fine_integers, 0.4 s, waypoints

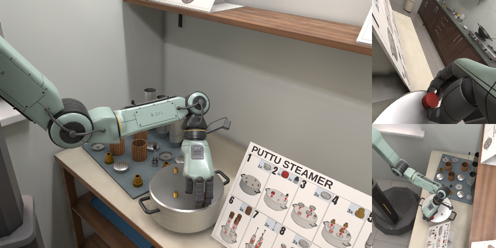R -12 -541 119, -1 0 -100, -94 33 1, 22, tips 12 35 148, 31 78 150, 8 75 149, -14 51 67. Base. Camera -641 -213 752, 80 -35 -49, -38 -92 3
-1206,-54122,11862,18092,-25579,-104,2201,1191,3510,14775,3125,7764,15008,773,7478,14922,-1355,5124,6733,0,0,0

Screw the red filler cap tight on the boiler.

-1241,-54514,11749,18206,-25593,-61,2025,1125,3495,14767,3210,7790,15008,763,7566,14894,-1351,5094,6797,-4,1,-3
